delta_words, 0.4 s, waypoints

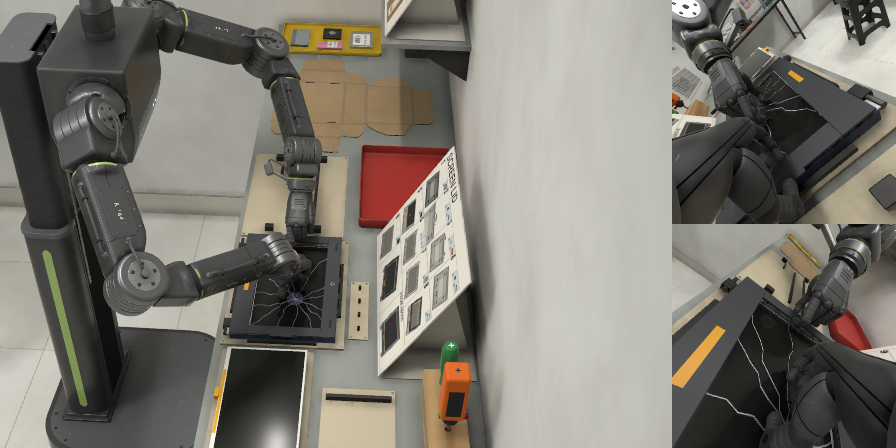R -77 1329 1394, 0 100 0, 30 0 95, 25, tips 14 14 91, 13 67 94, 5 37 62, -8 34 55, -18 33 50. L -70 1322 1538, 0 100 0, 5 0 100, 12, tips 14 -22 90, 14 -56 92, 5 -37 57, -9 -35 51, -18 -34 46. Base. Camera 1340, 1 64 77, 100 -2 0

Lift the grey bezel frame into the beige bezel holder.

R left 3 up 29 near 68 ccw 7 close 3t500502499i500497498m500500500r499500500l500500500 L right 0 close 12t500498499i501504498m500500500r500500500l500500500 B500500500
